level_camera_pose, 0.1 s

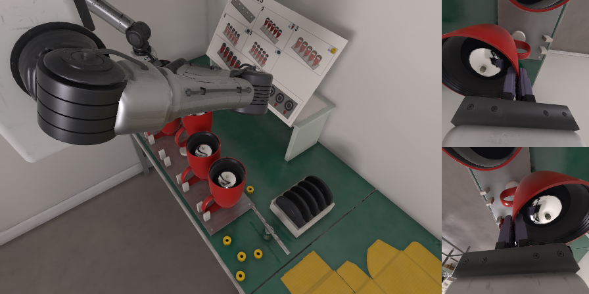R -138 698 732, 0 100 0, 83 0 55, 6. L -307 699 970, -1 100 0, -85 0 -53, 6. Base. Camera 1691, 0 78 63, 100 0 0
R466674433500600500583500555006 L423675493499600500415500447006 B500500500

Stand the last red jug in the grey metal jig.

R456673426500600500582500557000 L414673485499600500417500444000
